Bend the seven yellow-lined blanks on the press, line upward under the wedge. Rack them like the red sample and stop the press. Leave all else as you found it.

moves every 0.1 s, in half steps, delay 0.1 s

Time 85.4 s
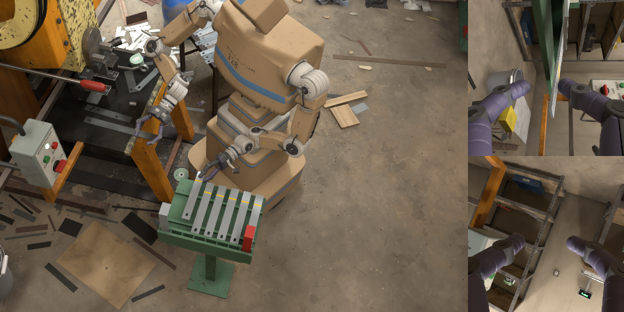C556 R424889529444541428583533455042t500470646i500529647e431865631 L484916500426511434492401492029t500521646i500476646e579889528

hold
hold
hold
hold
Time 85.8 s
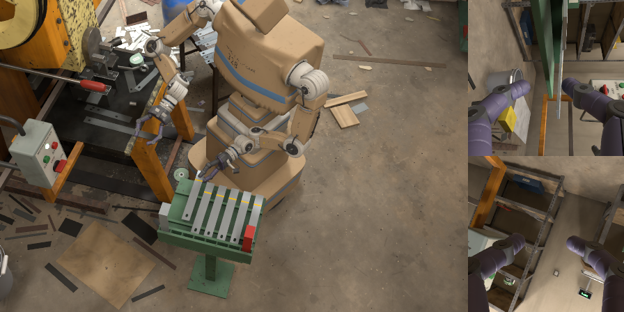C556 R424889529444541428583533455042t500470646i500529647e431865631 L484916500426511434492401492032t500524646i500476646e579889528

hold
hold
hold
hold
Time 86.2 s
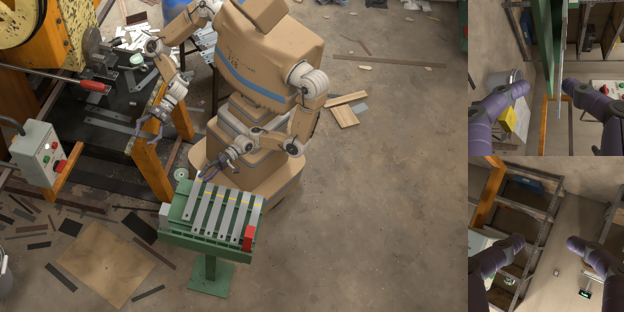C556 R424889529444541428583533455042t500470646i500529647e431865631 L484916500426511434492401493032t500524646i500476646e579889528

hold
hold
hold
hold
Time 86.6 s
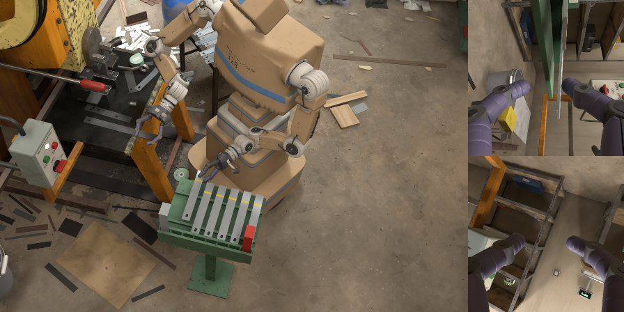C556 R424889529444541428583533455042t500470646i500529647e431865631 L484916500426511434492401492032t500524646i500476646e579889528

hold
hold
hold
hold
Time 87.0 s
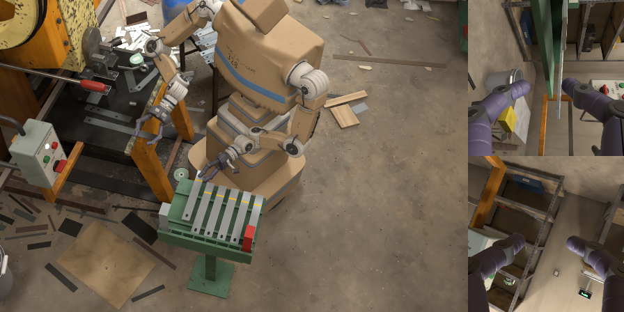C556 R424889529444541428583533455042t500470646i500529647e431865631 L484916500426511434492401492032t500524646i500476646e579889528

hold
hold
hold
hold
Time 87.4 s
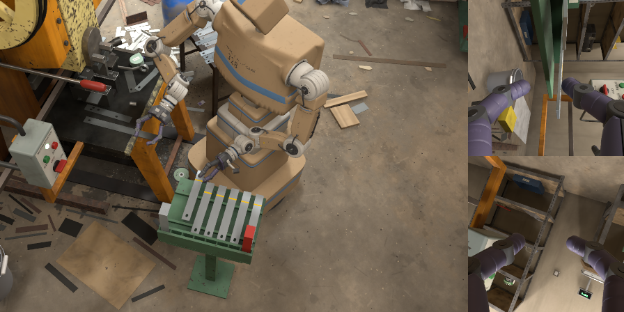C556 R424889529444541428583533455042t500470646i500529647e431865631 L484916500426511434492401492032t500524646i500476646e579889528

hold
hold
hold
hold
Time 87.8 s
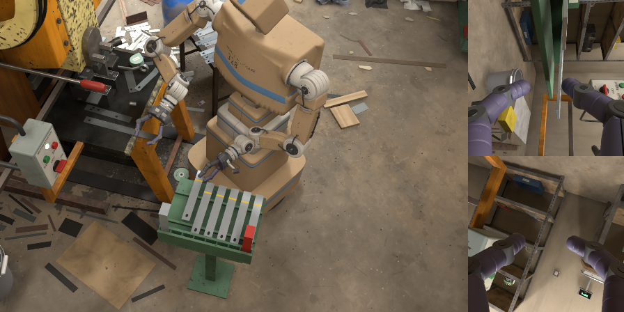C556 R424889529444541428583533455042t500470646i500529647e431865631 L484916500426511434492401492032t500524646i500476646e579889528

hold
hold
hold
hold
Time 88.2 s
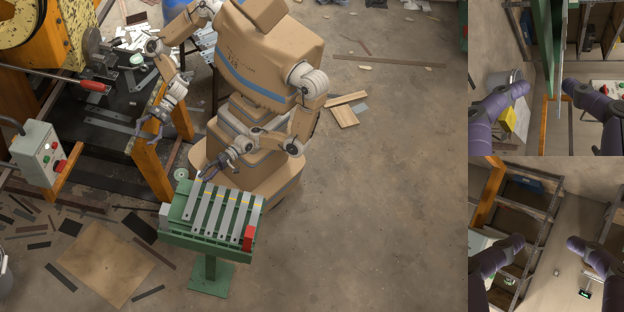C556 R424889529444541428583533455042t500470646i500529647e431865631 L484916500426511434492401492032t500524646i500476646e579889528

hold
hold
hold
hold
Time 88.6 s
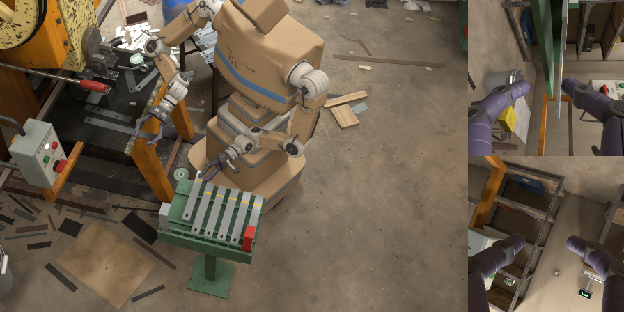C556 R424889529444541428583533455042t500470646i500529647e431865631 L484916500426511434492401492032t500524646i500476646e579889528

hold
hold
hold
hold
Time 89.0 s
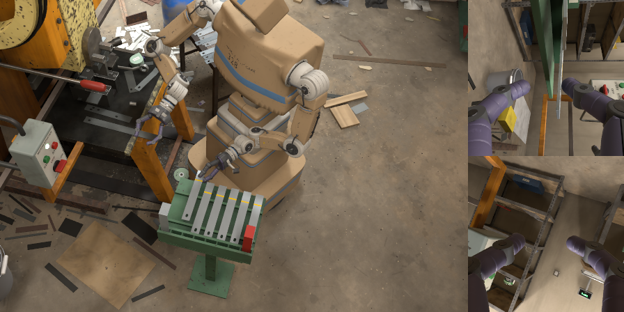C556 R424889529444541428583533455042t500470646i500529647e431865631 L484916500426511434492401492032t500524646i500476646e579889528

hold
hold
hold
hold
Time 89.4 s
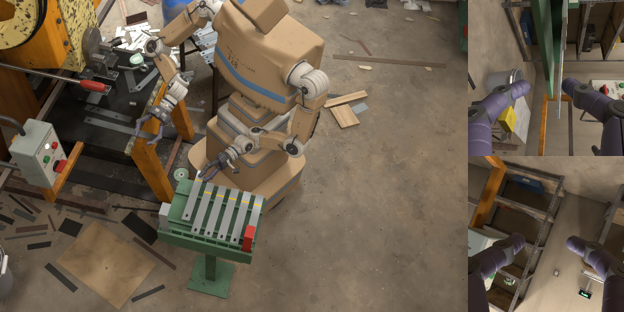C556 R424889529444541428583533455042t500470646i500529647e431865631 L484916500426511434492401492032t500524646i500476646e579889528

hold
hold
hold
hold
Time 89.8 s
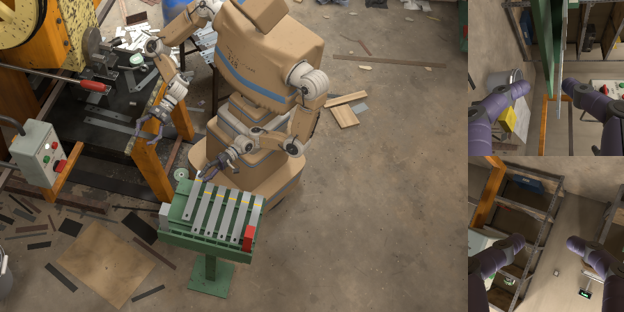C556 R424889529444541428583533455042t500470646i500529647e431865631 L484916500426511434492401492032t500524646i500476646e579889528

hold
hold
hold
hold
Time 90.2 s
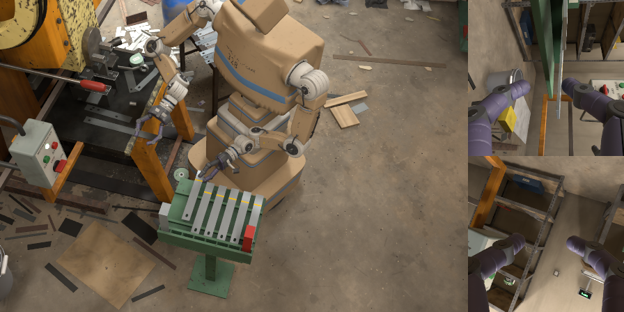C556 R424889529444541428583533455042t500470646i500529647e431865631 L484916500426511434492401492032t500524646i500476646e579889528

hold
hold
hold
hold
